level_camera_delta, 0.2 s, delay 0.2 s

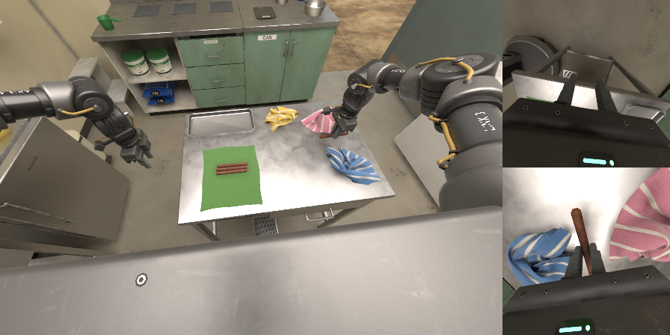R 382 627 535, 0 100 0, -17 0 99, 15. L -394 575 360, 0 100 0, -13 0 99, 36. Base. Head -7 60. Camera 1537, 0 87 50, 100 0 0

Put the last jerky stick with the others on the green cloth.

R436497481500501500498 L500500500 B500500500
